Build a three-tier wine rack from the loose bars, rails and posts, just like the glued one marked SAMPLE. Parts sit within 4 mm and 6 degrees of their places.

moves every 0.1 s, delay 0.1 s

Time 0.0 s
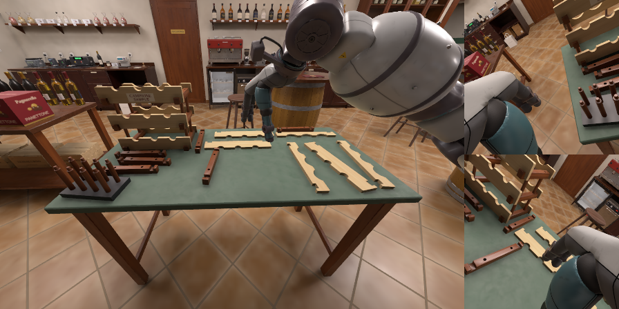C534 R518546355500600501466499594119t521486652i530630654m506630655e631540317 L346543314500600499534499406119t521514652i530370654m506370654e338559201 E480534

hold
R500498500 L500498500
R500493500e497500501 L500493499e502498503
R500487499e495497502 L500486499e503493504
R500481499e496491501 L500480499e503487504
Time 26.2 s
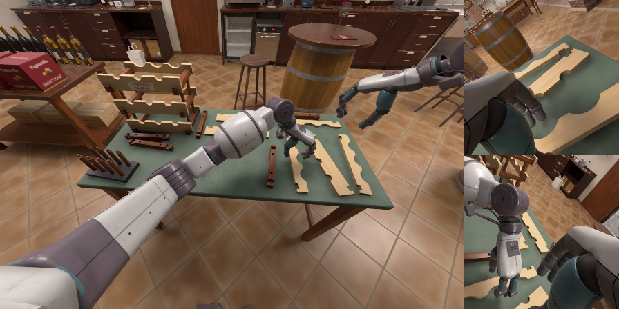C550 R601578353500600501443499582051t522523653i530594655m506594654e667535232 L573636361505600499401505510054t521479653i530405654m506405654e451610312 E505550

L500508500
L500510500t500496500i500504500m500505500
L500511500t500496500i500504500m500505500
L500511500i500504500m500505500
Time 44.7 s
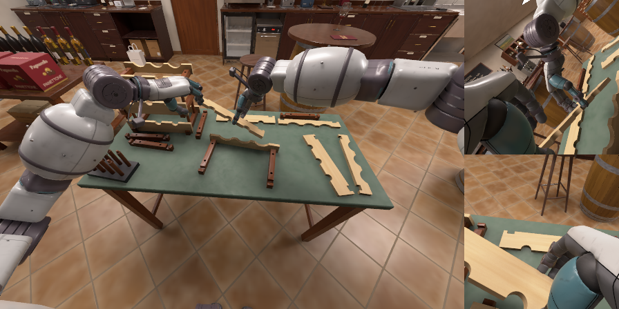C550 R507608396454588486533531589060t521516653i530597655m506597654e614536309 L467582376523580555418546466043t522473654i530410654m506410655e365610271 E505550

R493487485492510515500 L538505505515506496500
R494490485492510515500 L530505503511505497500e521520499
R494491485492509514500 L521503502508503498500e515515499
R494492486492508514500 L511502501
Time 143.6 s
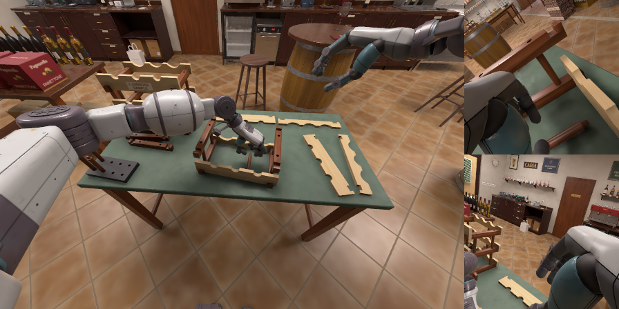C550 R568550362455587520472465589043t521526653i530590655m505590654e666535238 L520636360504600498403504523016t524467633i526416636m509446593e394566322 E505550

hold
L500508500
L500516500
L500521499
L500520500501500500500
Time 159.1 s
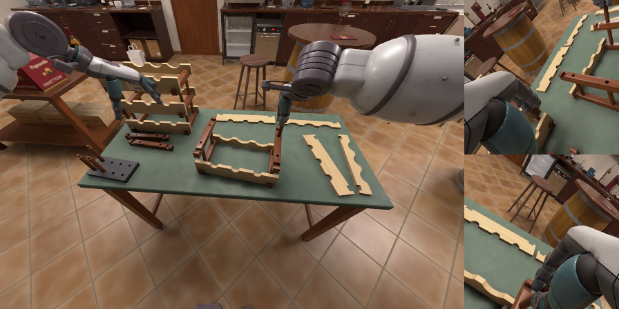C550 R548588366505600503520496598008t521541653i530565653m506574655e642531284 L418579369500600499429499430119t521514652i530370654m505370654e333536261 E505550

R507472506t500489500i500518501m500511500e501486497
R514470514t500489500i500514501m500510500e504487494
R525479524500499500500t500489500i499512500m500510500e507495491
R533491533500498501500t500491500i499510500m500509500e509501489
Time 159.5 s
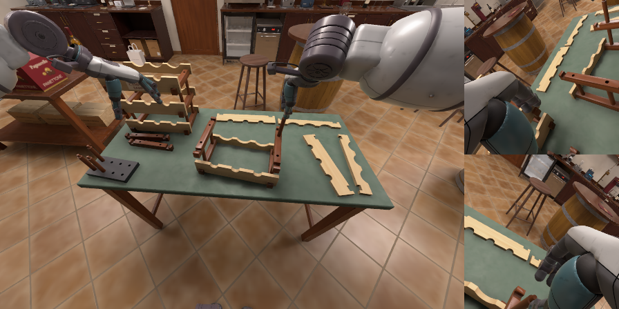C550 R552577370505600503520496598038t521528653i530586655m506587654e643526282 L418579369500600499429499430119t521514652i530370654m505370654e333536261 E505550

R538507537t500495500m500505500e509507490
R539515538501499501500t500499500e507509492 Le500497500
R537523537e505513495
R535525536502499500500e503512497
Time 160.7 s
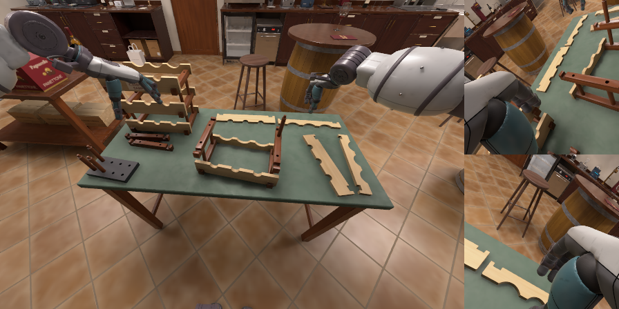C550 R597607413502600503514497599051t521522653i529594654m506594654e643542284 L418579369500600499429499430119t521514652i530370654m505370654e333535261 E505550

R529539530
R528541527501499500500e485519515
R523542523e484518515
R518539519502499500500e486519511
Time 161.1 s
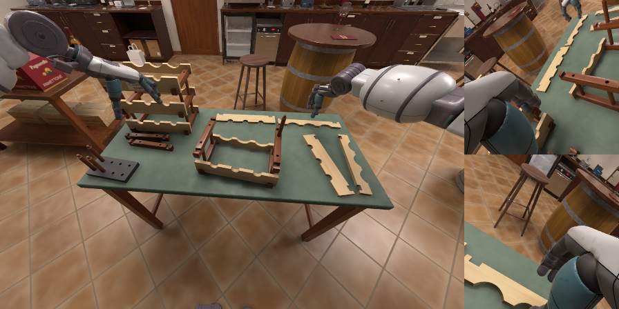C550 R611625426501600503512497599051t521522653i529594654m506594654e636549290 L418579369500600499429499430119t521514652i530370654m505370654e332535261 E505550

R510533511e490517507
R504524505
R501513502
hold
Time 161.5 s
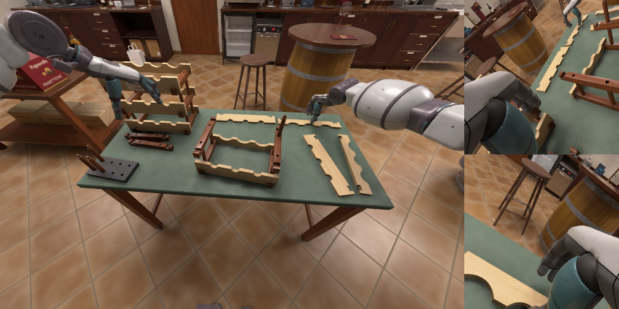C550 R614636429501600505512495599051t521522653i529594654m506594654e633555292 L418579369500600499429499430119t521514652i530370654m505370654e332535261 E505550

hold
hold
R499505500t500502500i500499500m500498500
R499509500t500505500i500495500m500495500
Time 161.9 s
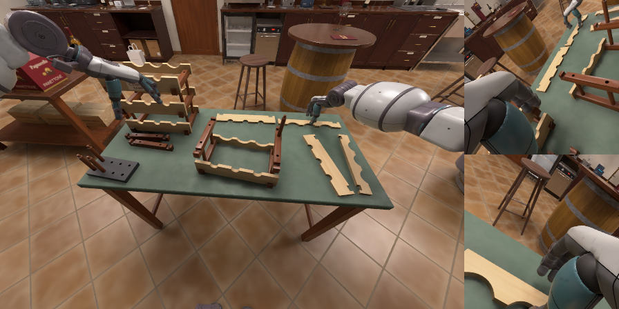C550 R614637429501600505512495599051t521523653i529594654m506594654e633555292 L418579369500600499429499430119t521514652i530370654m505370654e333535261 E505550

R499512500t500505500
R500511501t500504500i500495500m500495500
R500511500t500504500i500495500m500495500
R500509500i500495500m500495500
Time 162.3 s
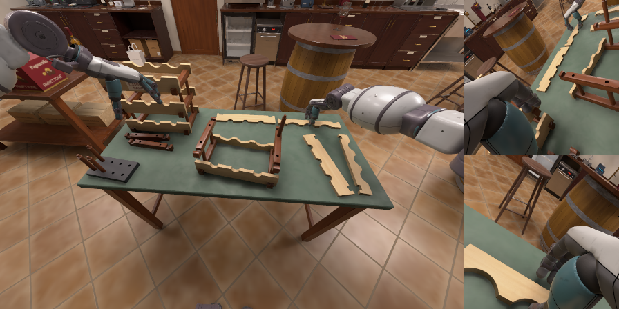C550 R613641429501600505512495599039t521528653i529587654m506587654e631558293 L418579369500600499429499430119t521514652i530370654m505370654e333535261 E505550

R500506500t500504500i500495500m500495500
Rt500504500i500495500m500495500
R501505500t500504500i500495500m500495500
Rt500505500i500495500m500495500
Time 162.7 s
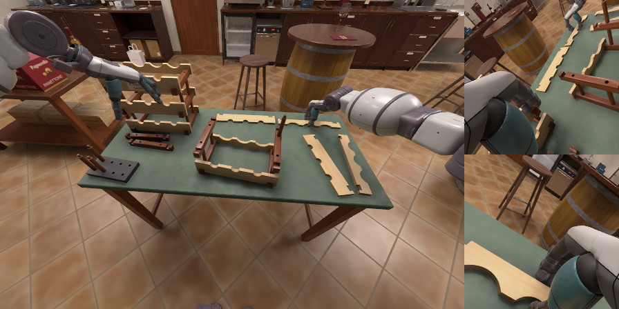C550 R613642430501600505512495599031t521530653i529581655m506581654e631558293 L418579369500600499429499430119t521514652i530370654m505370654e333535262 E505550

Rt500506500i500495500m500495500
Rt500506500i500495500m500495500
Rt500503500i500499500m500499500
Rt501513497i500494498m500497499
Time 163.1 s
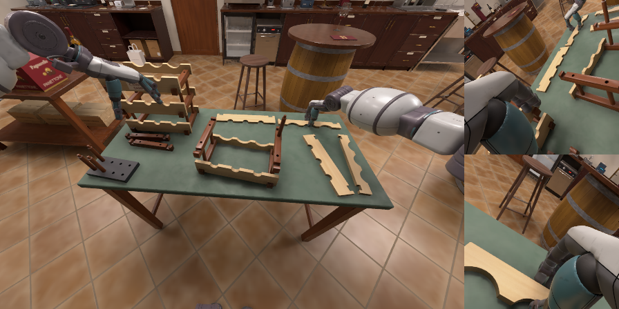C550 R613642430501600505512495599024t521532654i529577655m506577655e631558293 L418579369500600499429499430119t521514652i530370654m505370654e333535262 E505550

Rt502523493i500488495m500494497
Rt503531490i500483494m501491496
Rt503529491
Rt503529491i500482494m501490496
R501503501 Lt500498501i500502501m500502500
R500495500 Lt500495501i500505501m500505500
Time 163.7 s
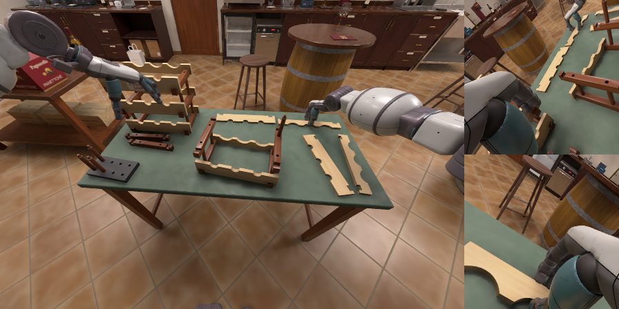C550 R614642429501600504512495599022t522534653i531576654m506577654e631558293 L418579369500600499429499430119t521513652i530372654m505371654e333535261 E505550

R499484500500501500500e504489498 Lt500492502i500508501m500508500
R492469497498501502500e506482498 Lt500489501i500509500m500510500
R484459492496502504500e507479497 Lt500488501i500510500m500511500
R475456488493503506500e504479500 Li500510500m500511500
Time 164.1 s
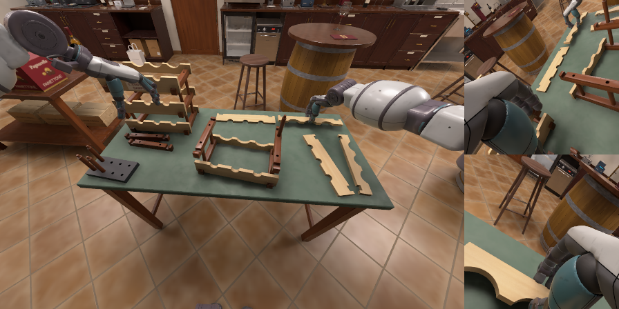C550 R610631427498600502514498599022t521534653i531576654m506577654e634552292 L418579369500600498429499430100t521502655i530383655m506382654e332535261 E505550

R470456487492503507500e502479501 Li500510500m500511500
R466459486490503508500e499481503 Lt500498498i500510500m500511500
R466460485490503508500e498482504 Lt500495499i500510500m500511500
R465460485490503509500e496483506 Lt500492500i500511500m500511500
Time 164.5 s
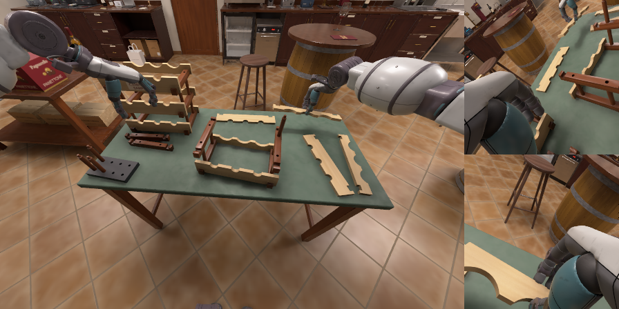C550 R594611420485598489518514597022t521534653i531576654m506577654e634544292 L418579369500600498429499430076t522494653i530398655m506398654e333535261 E505550

R464461484489503509500e494484506 Lt500490500i500511500m500511500
R463462483489503509500e493485507 Lt500489500i500505500m500505500
R462462483489503509500e492485508 Lt500490500i500504500m500504500
R462464484489504509500e492486507 Lt500490500
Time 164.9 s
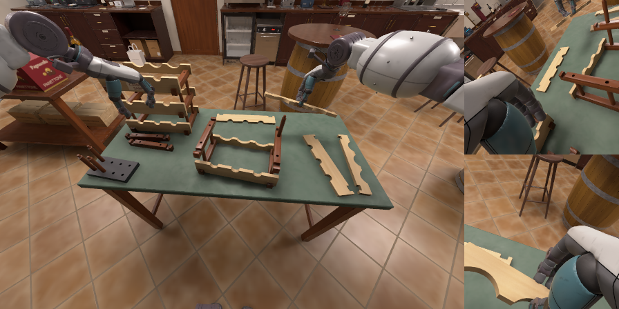C550 R580597414473594478520528594022t521534653i531576654m506577654e632538295 L418579369500600499429499430058t522483653i530405655m506405654e333535261 E505550

R462465484489504509500e491487508 Lt500499500i500504500m500503500
R462464483489503509500 Lt500501500i500501500m500501500
R461464482489503510500 L502499500t500499500
R460465482488504510500 L509497500502500500500i500501500
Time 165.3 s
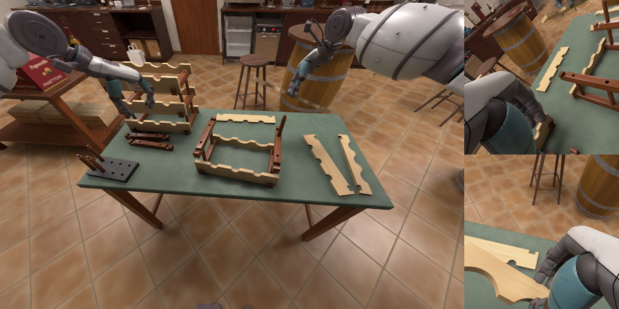C550 R561580405458584465520546587022t521534653i531576654m506577654e629533298 L418579369500600499429499430052t522480654i529408655m506408654e333535261 E505550

R461467482488504510500e488489510 L518493500504500500500t500493499i500503499m500501499
R460469482488503510500 L529489501506501500500t500498500i500499500m500499500
R459469482488503510500 L539486502507501500500m500499500
R458472481488504510500 L545484502508501500500
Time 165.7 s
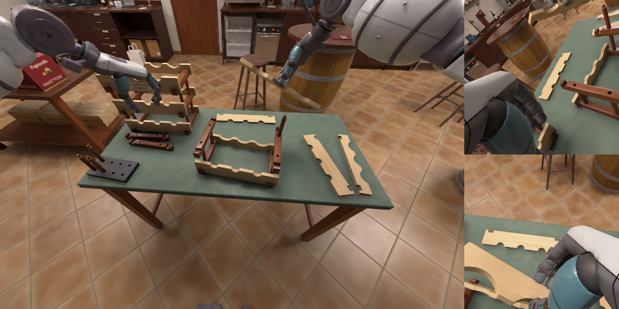C550 R543566397445570455517562576022t521534653i531576654m506577654e624529301 L432574370500600508428505431049t522477653i529407655m506407654e334534266 E505550

R456475480488504510500e489497508 L549482502509501500500
R456482479488504511500e491500507 L550482502510501500500
R456489479488504511500e492506507 L550482502510501500500e515494526
R461505481489504510500e494514506 L550482502510501500500e517492528
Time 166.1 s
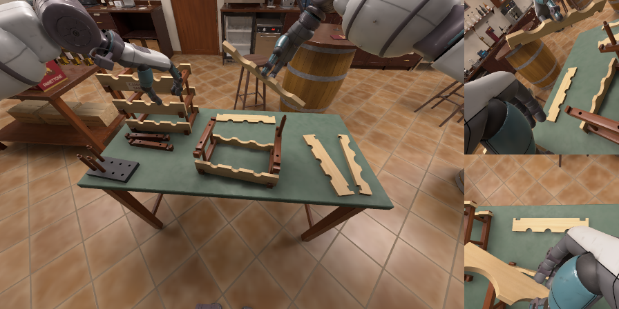C550 R523559388433553449511576564022t521534653i531576654m506577654e621530304 L453566371500598522427514433050t521477654i529407655m506407654e340532277 E505550

R467518485490503508500e495519505 L550481502510502500500e519492529
R475531488492503507500e498523502 L551482502510502500500e520494532
R479536490494502506500e499525501 L550482502510501500500e523494532
R484531492495502505500e499521500 L550482502510501500500e526494533
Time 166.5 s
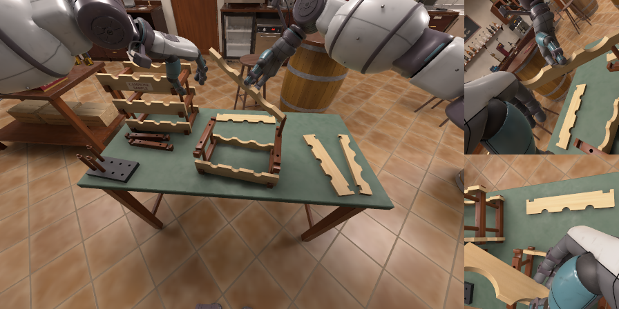C550 R513569384427542447507582556022t521534653i531576654m506577654e619538305 L472559372500594534426522437050t522477654i529407655m506407654e349529290 E505550

R488523494497501503500e499515500 L549483501509501500500e528494533
R494511497499501502500 L546484501509501499500e527494530
L540486501508501500500
L531489501506501500500
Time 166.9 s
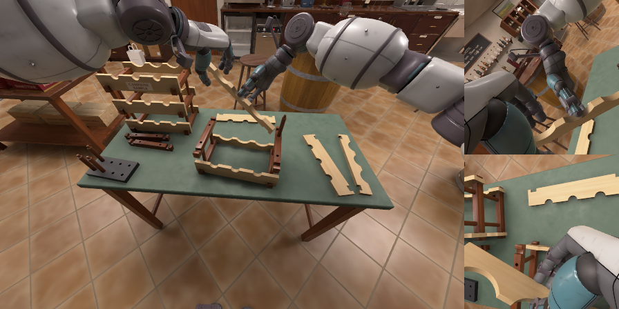C550 R510575382425538446504584554022t521534653i531576654m506577654e619543305 L491552373500589545425530441050t522477654i529407655m506407654e361526303 E505550

Rt504529491 L522492501505501500500
L511496500
hold
hold
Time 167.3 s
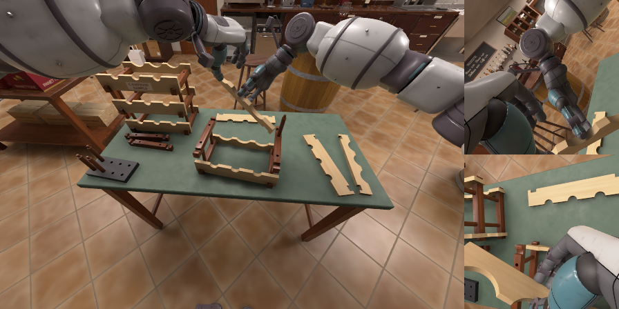C550 R510575382425538446504584554022t522534653i531576654m506577654e619542305 L497549374500587549425532443050t522477654i529407655m506407654e365526307 E505550

hold
L500506503t500497500i500502500m500501500
L500514508t500494500i500506500m500504500
R500500500 L500522512501500500500
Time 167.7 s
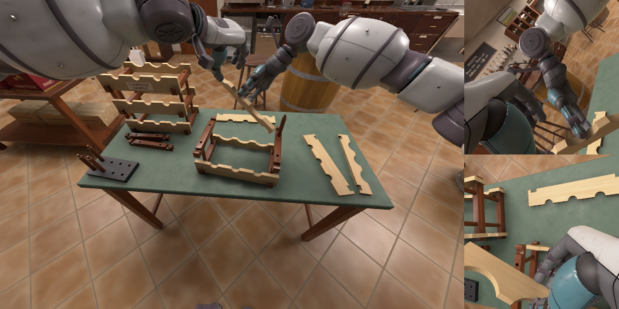C550 R510575382425538446505584554022t522534653i531576654m506577654e619542305 L497552375500587549425533443045t522475654i529409655m506408654e365527307 E505550

L500526514t500495500i500506500m500504501e499512501
L500526514t500495500i500506500m500504501e501513502
L500524513501500500500t500495500i500506500m500505500e502511502
L500522512t500495500i500506500m500506500
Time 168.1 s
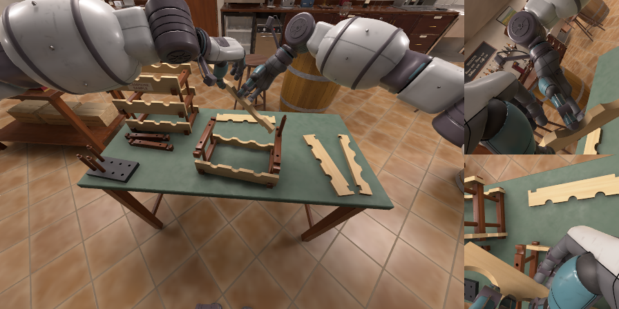C550 R510575382425538446505584554022t522534653i531576654m506577654e619543305 L497564382500587550425533443031t522468654i529418655m506415655e366533308 E505550

L500518511t500495500i500506500m500506500
L500516509t500495500i500506500m500506500
L500513507t499495500i500506500m500506500
L500507504t499495500i500506500m500506500
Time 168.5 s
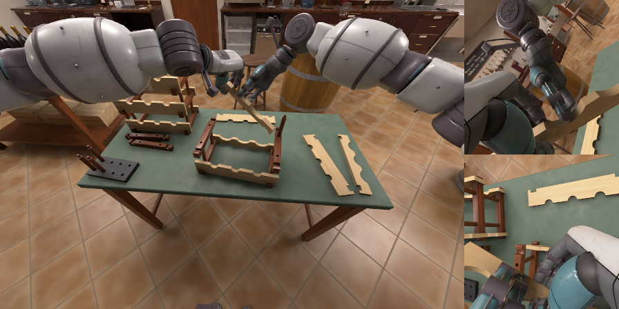C550 R510575382425538446505584554022t522534653i531576654m506577654e619543305 L497570385501587550425533443018t521462654i529425655m506422655e367537309 E505550

Lt500495500i500506500m500506500
Lt500494499i500501499m500506499
Lt500499499m500506499
L499501500t500498499i500502499m500501499
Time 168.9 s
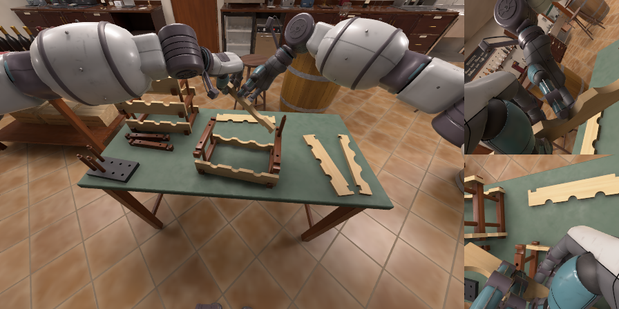C550 R510575382425538446505584554022t522534653i531576654m506577654e619543305 L497571386501586550425534443012t521459653i529427654m506428655e367537309 E505550

Lt501489497i500510498m500503499
Lt502478493i500517495m500506497
Lt503471489i500521492m501509496
Rt503522494i499486495m500493497 L500500500
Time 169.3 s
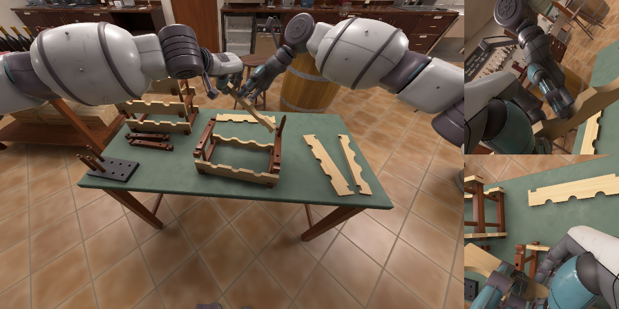C550 R510575382425538446505584554022t522534653i531576655m506577654e619543305 L497571386501586550425534443008t522457653i530429655m506428654e367537309 E505550

Rt501508499i499495499m500497499
R501499501t500499500i500501500m500501500 Lm500509496
hold
Ri501501500m500501500
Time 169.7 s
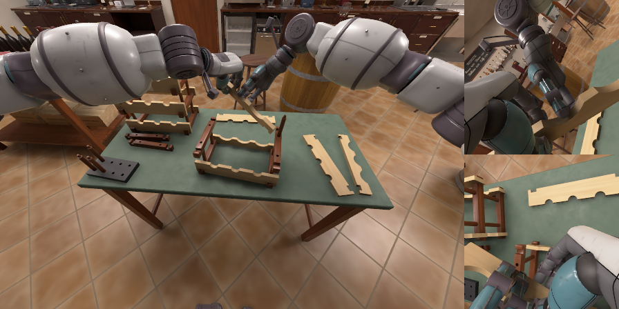C550 R510575382425538446504584554026t522532654i530578655m506578655e619543305 L497571386501586550425534443008t522457653i532429655m506428654e367537309 E505550

Rt500499500
R501500501t500497500i500503500m500503500
R505498504t500494500i500509500m500508500
R511495508t500492500i499511500m500511500
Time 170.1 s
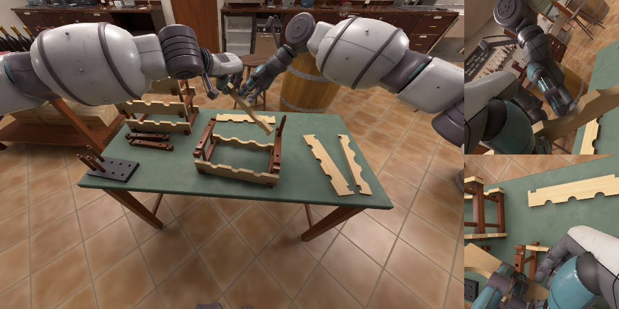C550 R511575383425538446505584554032t522529654i531582655m506582655e619542305 L497571386501586550425534443008t521457653i532429655m506428654e367537309 E505550

R517491512i499509500m500510500
R520489514t500498500
R518490513
R513493509
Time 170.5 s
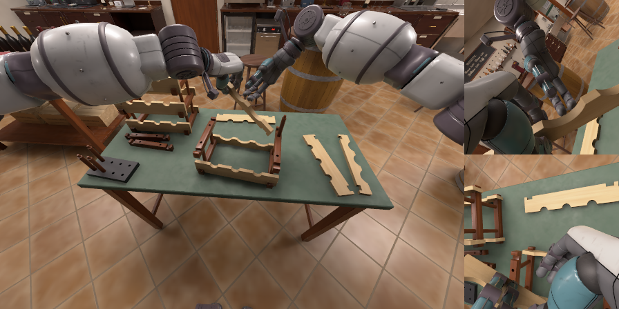C550 R519571388425538446504584554046t522524653i530591655m506591655e619541306 L497571386500586550425534443008t521457653i532429655m506428654e367537309 E505550

R506497505
hold
hold
hold
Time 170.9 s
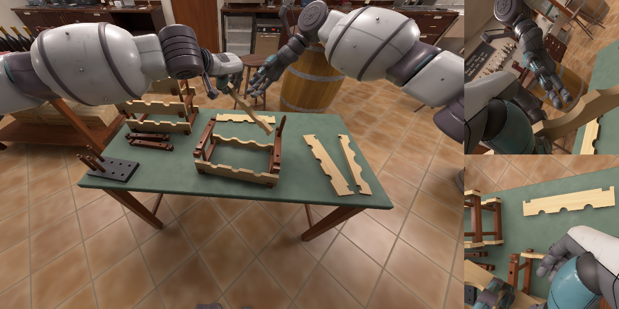C550 R521570390425538446504584554046t522525654i530591655m506592655e619541306 L497571386501586550425534443008t521457653i532429655m506428654e367537309 E505550

R504492499501499499500
R508483497503497498500 Lt504473490
R516479493507494497500e510484493
R523482489510491496500e516485488
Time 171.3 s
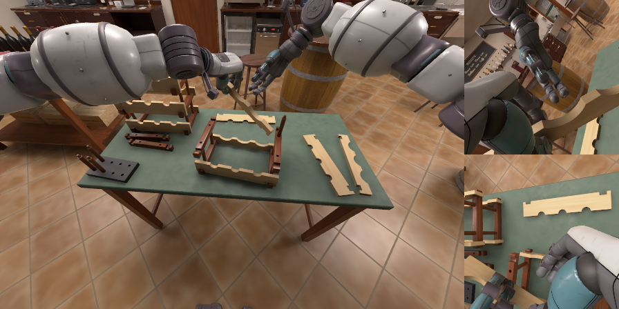C550 R526564387430545445504580560046t522525654i530591655m506592655e621537304 L497571386501586550425534443008t522457653i532429655m506428654e367537309 E505550

R529486486512489495500e520489484
R531491485513488495500e521492483
R532493486513488495500 L501497500498498499500
R532496485513488495500 L501495501496495498500
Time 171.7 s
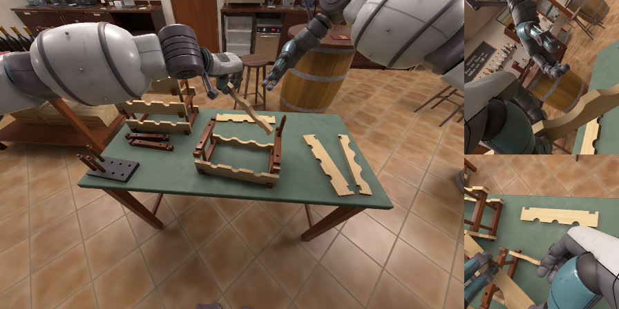C550 R539561381443561444498567574046t522525654i530591655m506592655e629533297 L497570386500587549426533441008t522457653i532429655m506428654e367537309 E505550

R532497485514488495500 L503490502493492497500
R532499485514488495500 L504488502491489497500
R532499484513488494500e523496475 L505486501490487497500
R531500484513488494500 L504486502489486496500e517485512
